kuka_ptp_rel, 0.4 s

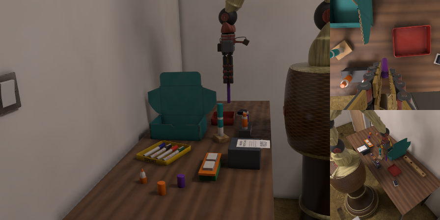R joints 19 1 40 110 0 28 -15, 434 -135 242, 1 -1 -100, -6 -100 1, 13. Torso joints 366. Base. Camera 354 1453 531, 23 -94 -26, -97 -22 -7

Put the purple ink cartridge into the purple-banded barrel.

PTP_REL {A1 -5.86, A2 -8.27, A3 1.48, A4 9.95, A5 -0.13, A6 -3.12, A7 5.97}
GRIP(9.6)
